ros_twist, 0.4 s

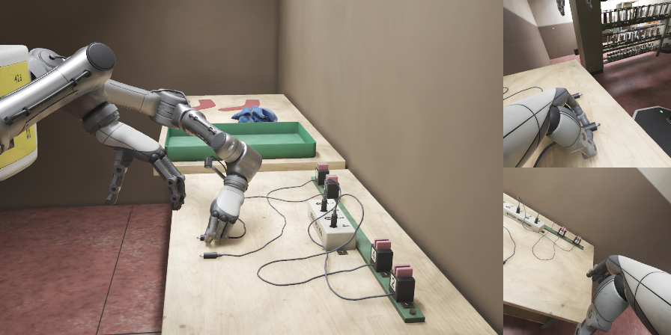R 510 -235 249, 0 0 -100, 100 0 0, 104, tips 9 -10 133, 25 112 135, 7 113 135, -11 113 131. L 537 146 2, -42 -8 -91, -19 98 0, 0, tips 18 -38 121, 19 -63 122, 7 -47 78, -11 -44 69. Base. Camera 832 -1175 599, -13 95 -29, 99 13 0

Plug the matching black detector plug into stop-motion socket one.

right_twist: {linear: {x: 0.000, y: 0.000, z: 0.000}, angular: {x: 0.00, y: 0.00, z: 0.00}}
right_gripper: {position: 0.104}
right_thumb: {thumb_x: 0.000, thumb_y: 0.000, thumb_z: 0.000}
right_index: {index_x: 0.000, index_y: 0.000, index_z: 0.000}
right_middle: {middle_x: 0.000, middle_y: 0.000, middle_z: 0.000}
right_ring: {ring_x: 0.000, ring_y: 0.000, ring_z: 0.000}
left_twist: {linear: {x: 0.005, y: 0.005, z: 0.044}, angular: {x: 0.03, y: -0.15, z: 0.02}}
left_gripper: {position: 0.000}
left_thumb: {thumb_x: 0.000, thumb_y: -0.001, thumb_z: 0.001}
left_index: {index_x: 0.000, index_y: 0.002, index_z: 0.001}
left_middle: {middle_x: 0.000, middle_y: 0.000, middle_z: -0.009}
left_ring: {ring_x: 0.000, ring_y: 0.000, ring_z: -0.007}
cmd_vel: {linear: {x: 0.000, y: 0.000}, angular: {z: 0.000}}
